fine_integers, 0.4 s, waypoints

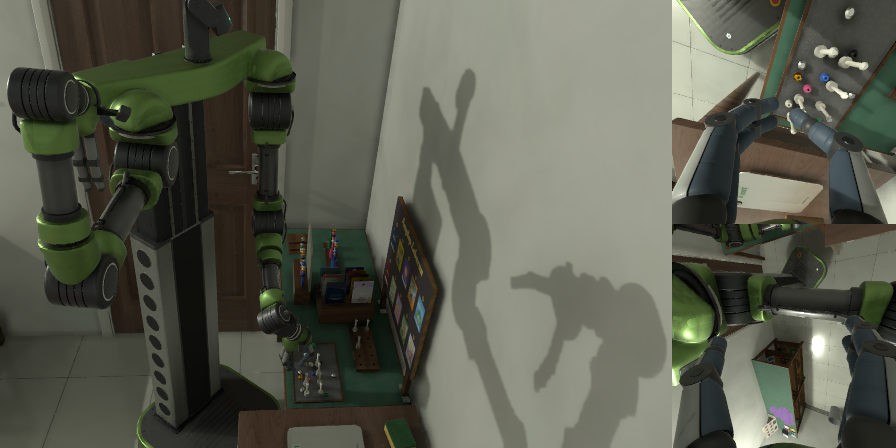R 188 -405 1668, -23 36 -90, 56 -71 -43, 126, tips 0 -75 146, 12 74 147, -12 74 147. L 378 21 829, 3 3 -100, 58 81 4, 11, tips 0 15 145, 12 -14 146, -12 -14 146. Base. Camera 1021 -940 2165, -42 71 -56, 83 55 9
18835,-40483,166822,-25604,-8804,1352,12610,0,-7485,14559,1151,7364,14674,-1152,7363,14674,37776,2069,82925,9537,29775,587,1143,0,1464,14481,1152,-1375,14611,-1151,-1404,14619,0,0,0

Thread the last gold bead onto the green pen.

18841,-40489,166819,-25604,-8805,1348,12610,0,-7483,14560,1151,7360,14675,-1152,7360,14675,37394,5560,83073,5187,31127,-115,1309,0,1564,14503,1151,-1462,14637,-1151,-1491,14645,5,-4,-2
